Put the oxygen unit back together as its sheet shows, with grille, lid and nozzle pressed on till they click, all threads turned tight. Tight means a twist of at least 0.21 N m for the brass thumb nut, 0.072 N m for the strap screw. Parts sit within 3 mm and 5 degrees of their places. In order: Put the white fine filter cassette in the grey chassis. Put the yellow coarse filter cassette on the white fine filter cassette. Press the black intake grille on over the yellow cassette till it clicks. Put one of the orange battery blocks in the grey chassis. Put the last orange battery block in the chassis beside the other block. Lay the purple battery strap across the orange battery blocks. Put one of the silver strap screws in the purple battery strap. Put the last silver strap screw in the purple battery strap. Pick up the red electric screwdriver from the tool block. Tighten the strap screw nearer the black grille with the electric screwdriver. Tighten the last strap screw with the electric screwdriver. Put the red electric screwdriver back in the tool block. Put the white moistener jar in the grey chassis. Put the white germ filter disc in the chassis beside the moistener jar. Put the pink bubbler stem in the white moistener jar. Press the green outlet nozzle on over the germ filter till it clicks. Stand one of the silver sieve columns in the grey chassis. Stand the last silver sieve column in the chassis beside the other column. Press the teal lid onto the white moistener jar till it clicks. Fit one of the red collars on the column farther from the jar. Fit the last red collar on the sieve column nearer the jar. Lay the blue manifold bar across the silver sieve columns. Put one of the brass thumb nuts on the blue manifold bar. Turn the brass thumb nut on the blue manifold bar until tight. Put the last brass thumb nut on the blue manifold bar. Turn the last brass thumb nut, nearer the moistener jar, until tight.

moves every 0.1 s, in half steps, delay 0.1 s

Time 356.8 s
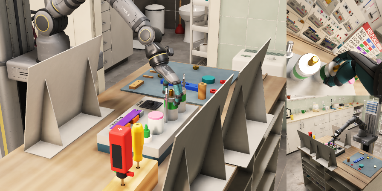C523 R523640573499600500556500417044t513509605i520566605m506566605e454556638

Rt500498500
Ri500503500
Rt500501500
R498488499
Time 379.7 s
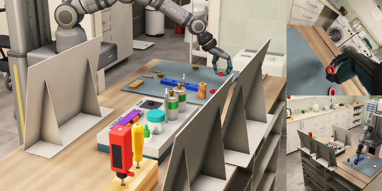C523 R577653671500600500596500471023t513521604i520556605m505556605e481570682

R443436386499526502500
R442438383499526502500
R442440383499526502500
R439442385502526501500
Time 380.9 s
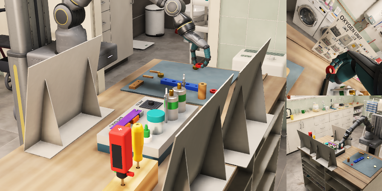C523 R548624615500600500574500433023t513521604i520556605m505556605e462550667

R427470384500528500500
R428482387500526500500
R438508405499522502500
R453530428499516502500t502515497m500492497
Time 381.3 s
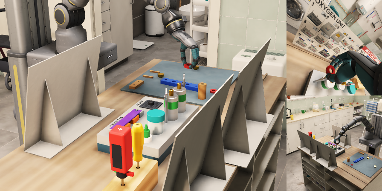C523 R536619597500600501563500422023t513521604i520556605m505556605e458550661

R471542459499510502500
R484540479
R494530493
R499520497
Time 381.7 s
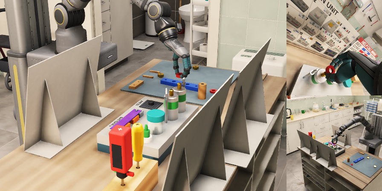C523 R530624587500600501557501418023t513521605i520556605m506556605e458553658

R500510500
hold
R500502500
hold
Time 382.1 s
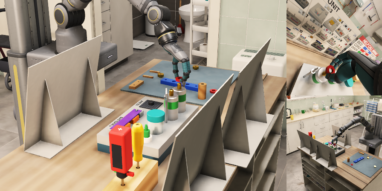C523 R530627587500600500556501417023t514521605i520556605m506556605e459553657

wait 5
R497506501503500499500
R495512502
R496514500
R497512501
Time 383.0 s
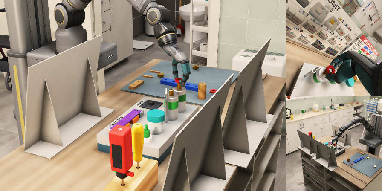C523 R530628587500600501556501417023t514521605i520556605m506556605e459554657

R500512500500502500500
R500510500
R500508500
hold
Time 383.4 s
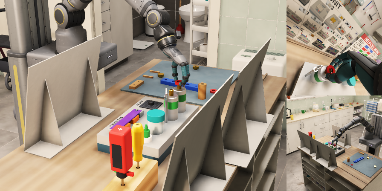C523 R530630588500600501556501417023t514521605i520556605m506556605e459554657

hold
hold
R500514500
R500526500
R500526500
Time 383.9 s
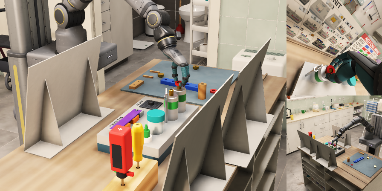C523 R530631588500600501556501417023t514521605i520556605m506556605e460554657

Rt500516495
hold
hold
hold
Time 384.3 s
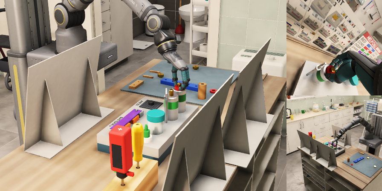C523 R530634588500600501556501417023t513521604i520556605m506556605e461555656

Rt501512497i499494499m500494498
Rt500504499i500498499m500498499
Rt500499500i500501500m500501500
Rt500499500i500501500m500501500
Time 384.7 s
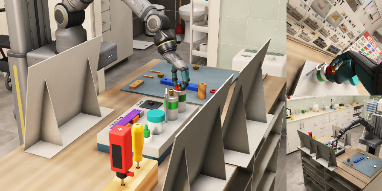C523 R530634588500600501556501417024t513520604i520556605m506556605e461555656

Rt500499500i500502500m500502500
Rt500498500i500503500m500503500
Rt500496500i500506500m500506500
Ri500504500m500506500
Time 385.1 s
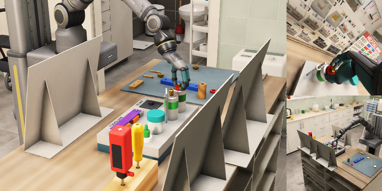C523 R530634588500600501556501417028t513518604i521559605m506559605e461555656

Rt500498500m500503500
hold
R500496500t500498500i499502500m500502500
R500474500t500497500i499504500m500503500
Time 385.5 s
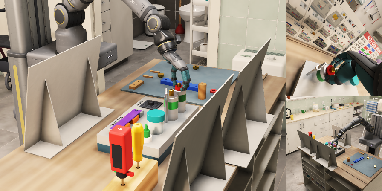C523 R530634588500600501556501417035t513515604i521563605m506563605e461556656

R504448506t500497500
R519434533500498500500i500502500
R539436564
R556464594500494500500
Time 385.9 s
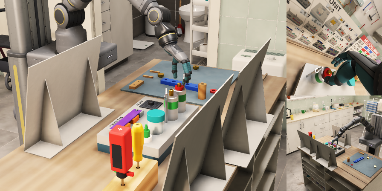C523 R531627590500600501556501417041t512512604i520566605m506566605e459553658

R565496611500490500500
R566524618500486500500
R567542620500484500500
R565552619500480500500
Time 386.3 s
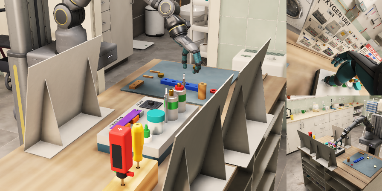C523 R541626608500600501561501420042t512512604i520566605m506566605e462550666

R564560619500478500500
R562564616500476500500
R561568614500474500500
R561572614500470500500
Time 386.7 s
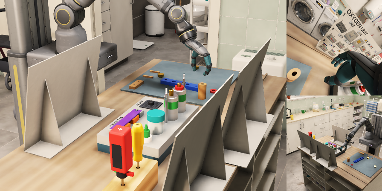C523 R552636627500600501570501428042t512512604i520566605m506566605e468553673

R560574611500468500500
R556578610501466498500
R553580606501466498500
R548578593501468498500
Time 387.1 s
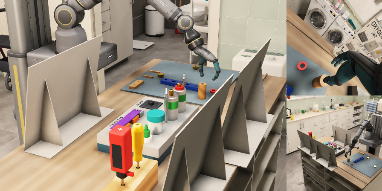C523 R562648645499600501582501442042t512512604i520566605m506566605e475559679

R540572580501470498500
R527560553500478500500
R514548531
R506532513
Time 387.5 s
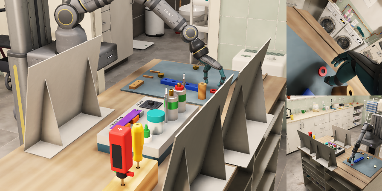C523 R568660658499600500589501455042t512512604i520566605m506566605e480568681

R503520503501498498500
R500512500
hold
hold
